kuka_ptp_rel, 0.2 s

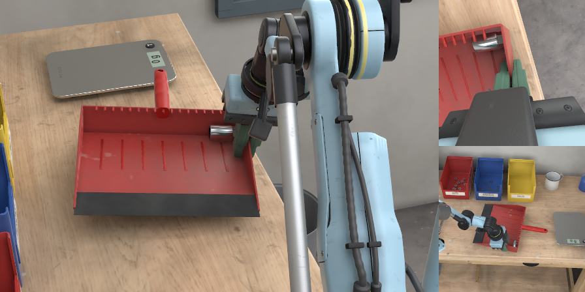R joints 56 45 126 10 75 -2, 328 -423 35, 29 -12 -95, -80 -58 -17, 7. Camera -83 372 656, 41 -71 -57, -87 -49 -1

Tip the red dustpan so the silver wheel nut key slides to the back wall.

PTP_REL {A1 0.06, A2 -0.46, A3 -1.25, A4 -1.08, A5 0.11, A6 -0.05}
GRIP(0.0)
